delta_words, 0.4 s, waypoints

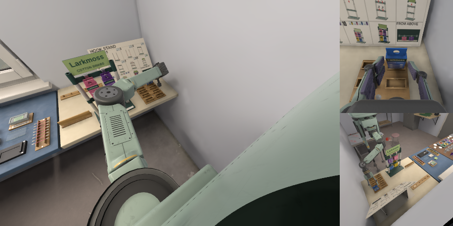R -153 512 768, -42 65 63, 83 -1 56, 60. Base. Camera 590, 0 77 63, 100 0 0

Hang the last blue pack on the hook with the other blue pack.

R left 7 down 9 away 9 tipaway 0 B500500500
